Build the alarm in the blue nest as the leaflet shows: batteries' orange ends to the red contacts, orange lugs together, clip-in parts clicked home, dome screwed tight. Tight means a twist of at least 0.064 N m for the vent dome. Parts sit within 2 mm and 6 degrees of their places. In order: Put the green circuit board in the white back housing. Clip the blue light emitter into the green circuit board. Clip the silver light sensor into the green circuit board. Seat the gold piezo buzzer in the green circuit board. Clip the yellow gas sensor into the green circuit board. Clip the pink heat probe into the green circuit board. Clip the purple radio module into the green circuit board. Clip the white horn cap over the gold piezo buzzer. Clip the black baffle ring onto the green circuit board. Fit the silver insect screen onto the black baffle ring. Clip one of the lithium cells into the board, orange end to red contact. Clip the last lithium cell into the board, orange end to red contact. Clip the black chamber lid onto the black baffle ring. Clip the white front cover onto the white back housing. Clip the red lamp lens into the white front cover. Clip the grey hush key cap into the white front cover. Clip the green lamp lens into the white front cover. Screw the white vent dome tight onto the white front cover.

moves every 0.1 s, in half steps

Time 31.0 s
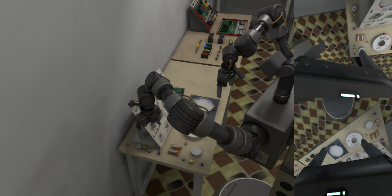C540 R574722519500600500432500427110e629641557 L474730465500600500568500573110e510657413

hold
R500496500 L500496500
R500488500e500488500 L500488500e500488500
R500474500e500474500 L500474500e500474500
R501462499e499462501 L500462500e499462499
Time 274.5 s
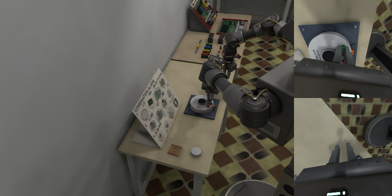C540 R605779623500600500560500420022e655677605 L570790580500600500578500438011e554696527

L501494499
hold
hold
hold
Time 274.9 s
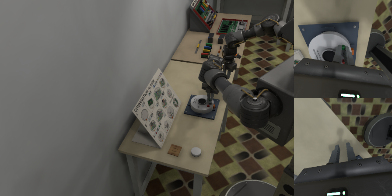C540 R605779623500600500560500420022e655677605 L570789580500600500578500438011e554696526

L497498500
hold
hold
hold
L501502499
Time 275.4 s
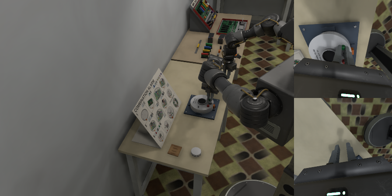C540 R605779623500600500560500420022e655677605 L570789580500600500578500438011e554696526

L500504500
L500504500
L500502500500500500510
L501502499500500500506
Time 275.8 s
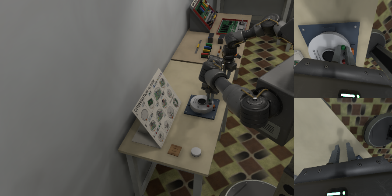C540 R605779623500600500560500420022e655677605 L570790580500600500579500438021e554696526

hold
hold
hold
hold
L499488499
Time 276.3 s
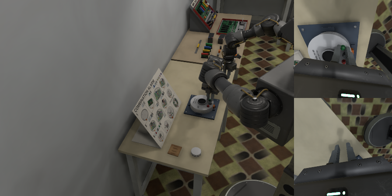C540 R605779623500600500560500420022e655677605 L570790580500600500578500438017e555696527

L498476496
L492462479
L483456456
L472472430e403472468
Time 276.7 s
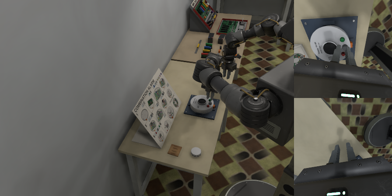C540 R605779623500600500560500420022e655677605 L568783574500600500578500438017e546692524

L463494406e398472458
L459508392e399480448
L459508389499500499540
L459510389499500499540
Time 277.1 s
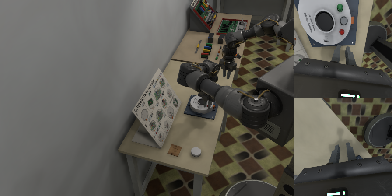C540 R605779623500600500560500420022e655677605 L560784553500600501578500438018e526688515

L461512391499500499540
L461512393497500500540
L461510393497500500537e435502437
L459508392
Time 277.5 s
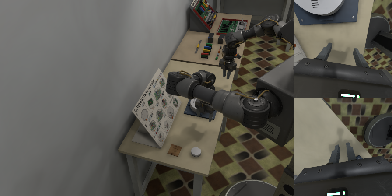C540 R605779623500600500560500420022e655677605 L552786531500600500578500438075e510689501

L459510392
L461510393
L461510393
L462510395500500500500
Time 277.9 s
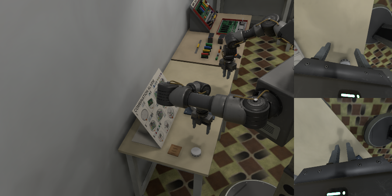C540 R605779623500600500560500420022e655678605 L544788510500600500579500438076e498691485

L462510395e453502411
L464510402
L466508411
L474516429
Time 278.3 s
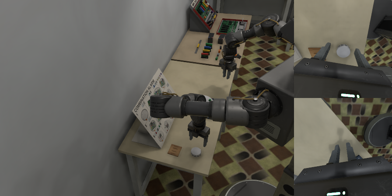C540 R605779623500600500560500420022e655677605 L536790490500600500579500438076e490692467

L480520450
L488520471
L495518488
L500510497
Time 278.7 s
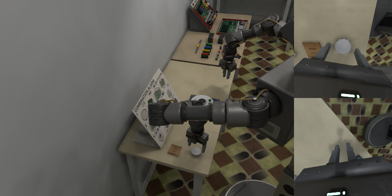C540 R605779623500600500560500420022e655677605 L534794485500600500578500438076e488695458

hold
L500500500
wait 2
L498506496
L497512492
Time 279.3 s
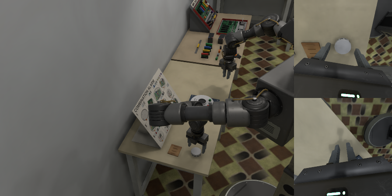C540 R605779623500600500560500420022e655677605 L534795485500600500579500438076e488696458

L497522492
L497528495
L498526496
L499516499
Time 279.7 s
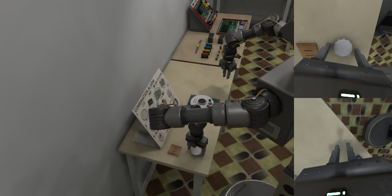C540 R605779623500600500560500420022e655677605 L534800484500600500579500438076e488700456

L500508500
hold
hold
L500500500500500500494
hold
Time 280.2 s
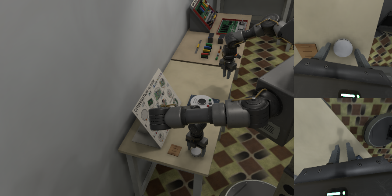C540 R605779623500600500560500420022e655677605 L534800484500600500578500438075e488700456

hold
L500498500500500500494
hold
L500500500500500500494
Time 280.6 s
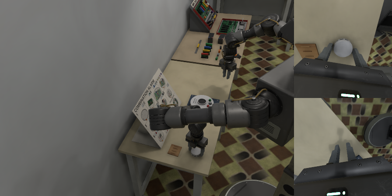C540 R605779623500600500560500420022e655677605 L534800484500600500578500438064e488700456

hold
L500500500500500500494
hold
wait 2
L500500500500500500494
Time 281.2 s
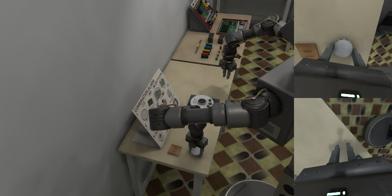C540 R605779623500600500560500420022e655677605 L533800484500600500578500438057e488700456

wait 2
L501490501
L503478505500498500500
L507464522500490500500
L511458542500482500500
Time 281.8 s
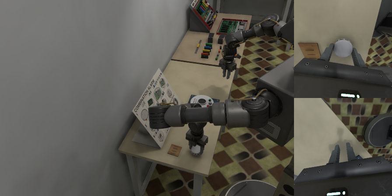C540 R605779623500600500560500420022e655677605 L534796485500600500580500440057e488698458

L517464571500474500500e516468576
L524476593500466500500
L526482606500462500500
L526482606500462500500
